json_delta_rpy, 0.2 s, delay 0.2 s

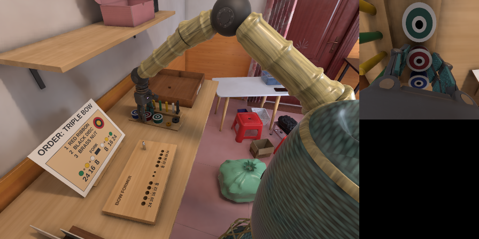R 851 49 39, 0 0 -100, -22 98 0, 53. Base. Camera 125 431 646, 59 -51 -63, -66 -75 -2

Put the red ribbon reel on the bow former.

{"arm": {"position": {"x": -15.6, "y": 16.7, "z": 21.2}, "rotation": {"roll": -0.5, "pitch": 0.1, "yaw": 1.2}, "grip": 0.39}}
